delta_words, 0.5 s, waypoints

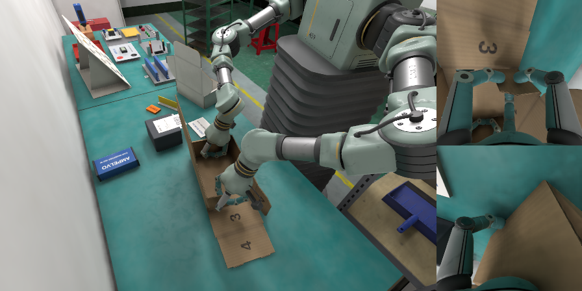R -16 650 569, -28 96 -6, 35 4 -94, 6, tips 0 -15 133, 2 6 131, -9 6 131. L 30 602 337, -33 94 -11, -46 -26 -85, 18, tips 0 17 133, 15 -8 133, -15 -8 133. Base. Camera 655, 2 72 69, 100 -3 0

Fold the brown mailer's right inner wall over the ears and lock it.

R right 1 down 1 tipleft 1 close 6t500514490i489489489m511493490 L right 0 close 15t500491499i491505499m504502499 B500500500
